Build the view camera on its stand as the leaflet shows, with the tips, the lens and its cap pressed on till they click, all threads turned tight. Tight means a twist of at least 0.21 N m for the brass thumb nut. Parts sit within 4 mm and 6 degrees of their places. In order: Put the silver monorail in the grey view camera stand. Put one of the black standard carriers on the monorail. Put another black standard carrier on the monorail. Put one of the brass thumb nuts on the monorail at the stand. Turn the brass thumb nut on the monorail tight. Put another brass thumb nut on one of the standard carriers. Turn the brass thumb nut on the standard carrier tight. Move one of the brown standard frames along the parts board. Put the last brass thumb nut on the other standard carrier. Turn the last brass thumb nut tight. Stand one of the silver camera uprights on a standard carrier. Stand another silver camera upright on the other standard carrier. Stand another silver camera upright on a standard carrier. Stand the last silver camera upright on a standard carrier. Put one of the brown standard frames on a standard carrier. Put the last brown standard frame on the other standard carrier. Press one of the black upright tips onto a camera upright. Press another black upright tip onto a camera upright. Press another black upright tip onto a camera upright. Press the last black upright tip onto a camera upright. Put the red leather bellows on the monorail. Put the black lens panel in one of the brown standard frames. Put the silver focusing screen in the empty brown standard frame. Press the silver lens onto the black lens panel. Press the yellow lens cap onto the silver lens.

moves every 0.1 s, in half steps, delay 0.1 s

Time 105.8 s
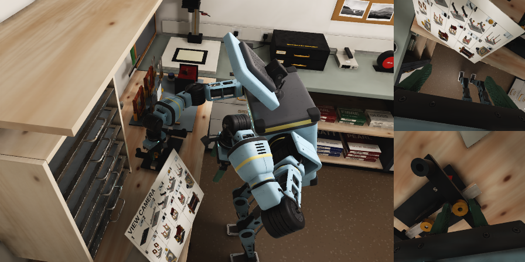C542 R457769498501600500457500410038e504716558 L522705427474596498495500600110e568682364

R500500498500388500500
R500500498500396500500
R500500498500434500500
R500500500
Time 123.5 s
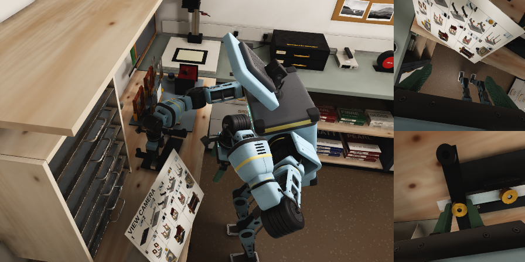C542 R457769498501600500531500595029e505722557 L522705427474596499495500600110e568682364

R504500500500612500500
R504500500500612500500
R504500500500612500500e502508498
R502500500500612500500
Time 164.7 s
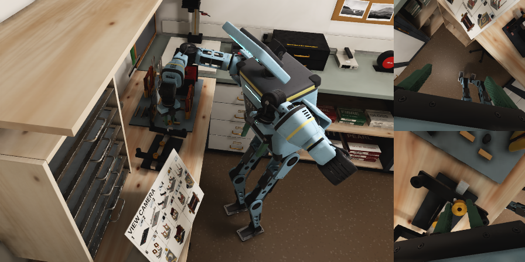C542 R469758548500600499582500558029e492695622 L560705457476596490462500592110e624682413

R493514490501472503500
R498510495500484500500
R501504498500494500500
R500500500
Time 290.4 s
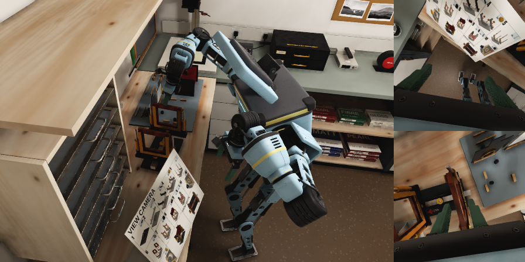C542 R468719550477597509534500594037e508669618 L530705427474596494478500598110e587682373

R515512599505564503500
R518524604507564504500
R517540602507562506500
R513556592508558508500
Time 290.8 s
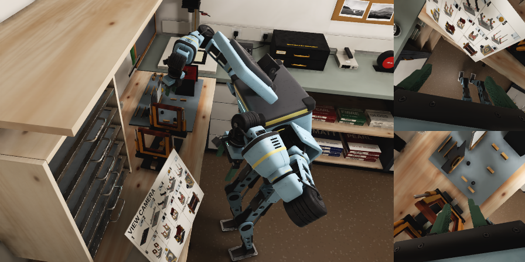C542 R472722571482596522574498567037e515673630 L530705427474596494478500598110e586682373

R511574577508548508500
R510586558506536508500e513540530
R507596535503520505500e504536518
R504602518502508501500
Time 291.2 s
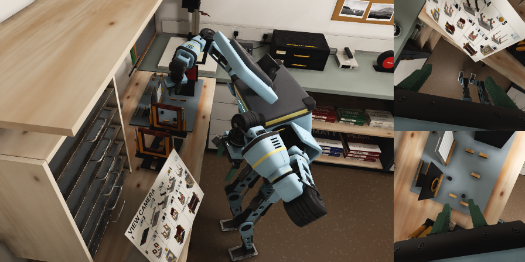C542 R474739587486594532592500539037e518682637 L530705427474596494478500598110e586682373

R500606506e484550500
R500604500e482552499
R500600500e482554497
R498588499499500502500
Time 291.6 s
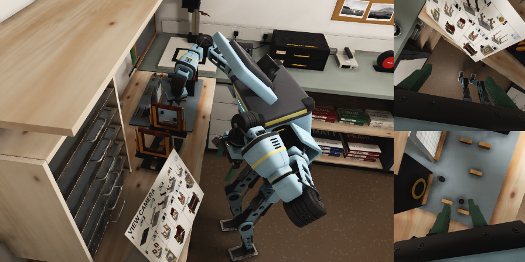C542 R474763588487593534593500538037e514693636 L530705427474596494478500597110e586682373

R501576498
R501554498
R500530500e498520499
hold
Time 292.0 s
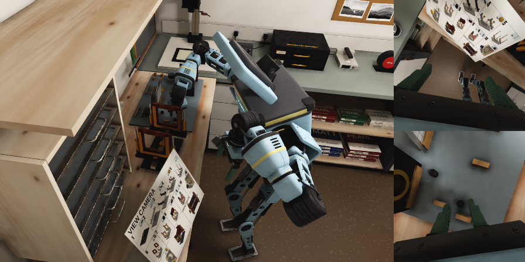C542 R474777588486593534593500537037e512699635 L530705427474596494478500598110e586682373

R500500500
hold
R500502500
R499516502
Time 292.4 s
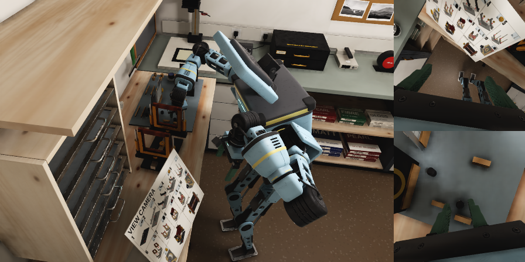C542 R474778588486593534593500537037e512699635 L530705427474596494478500598110e587682373

R499532502
R499534502
R500528500
R500514500
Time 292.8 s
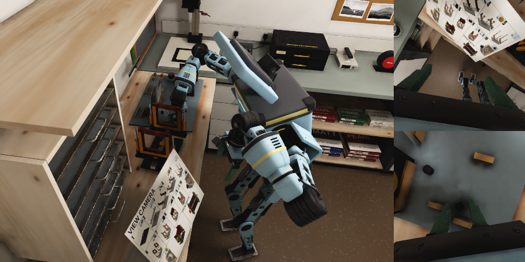C542 R474784589486593534593500537037e510702634 L530705427474596494478500598110e587682373

hold
R500500500
hold
R500500500500500500464
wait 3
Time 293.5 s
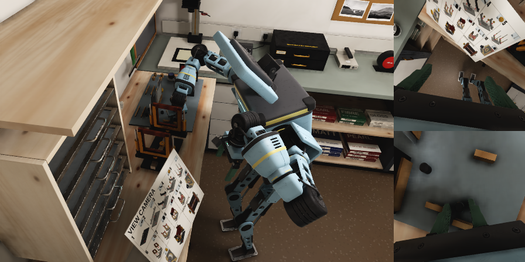C542 R474785589486593534593500537037e510702634 L530705427474596494478500598110e587682373

hold
hold
R500498500
R500482500
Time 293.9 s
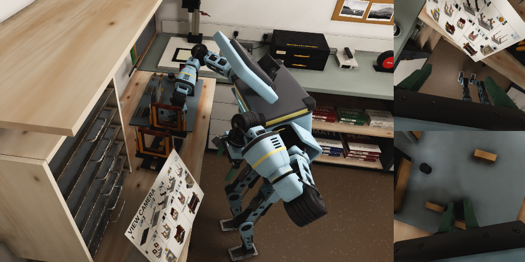C542 R474785589486593534593500537018e510702634 L530705427474596494478500598110e587682373

R500462500
R500444500
R500432500
R500416500
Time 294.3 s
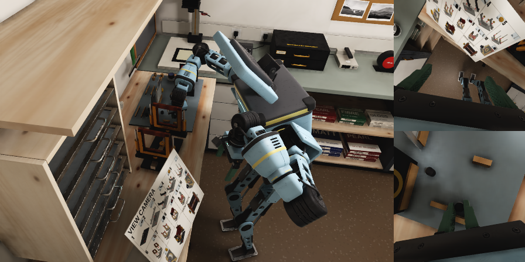C542 R474778589486593533593501538018e512700636 L530705427474596494478500598110e587682373

R500404500
R500398500
R500396500e513462505
R500396500
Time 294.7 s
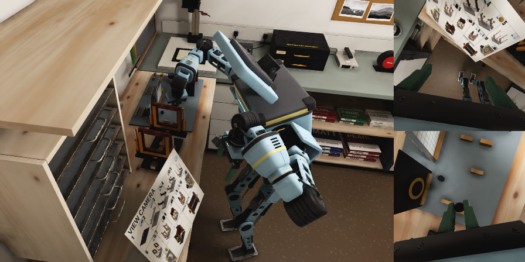C542 R474757589486593533593501538018e516695638 L530705427474596494478500598110e587682373

R500396500
R500396500
R497400497
R489412479500492500500e492460477
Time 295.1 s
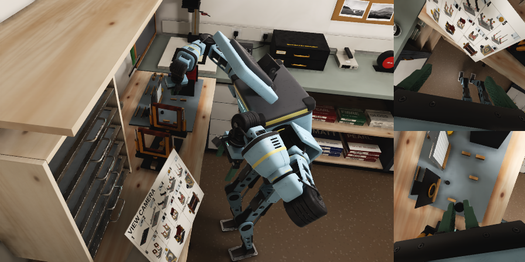C542 R475734589486593533593500538018e518687638 L530705427474596494478500598110e587682373

R479426455499482498500e483446462
R466450431497474497500e472442447
R460474415497468497500e464458441
R456484406498466499500e458470433
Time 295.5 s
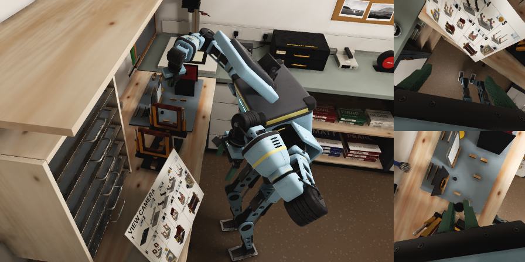C542 R469717577483594529586499552018e512674627 L530705427475597494478500598110e586682373

R455486403498468501500e459474429
R455490403498470501500e458480423
R457494404498470499500e462486424
R455496403498472499500e466488423
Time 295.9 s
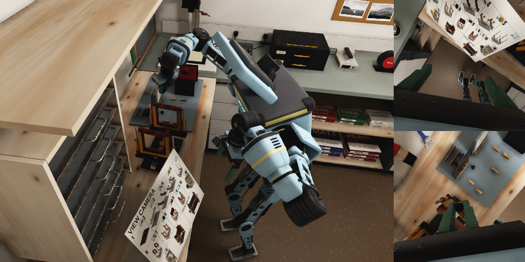C542 R460715556477595523571500571018e503670611 L530705427474596494478500597110e586682373

R455496403498472501500
R455494403499472504500
R455500403499470502500
R455498403499470502500
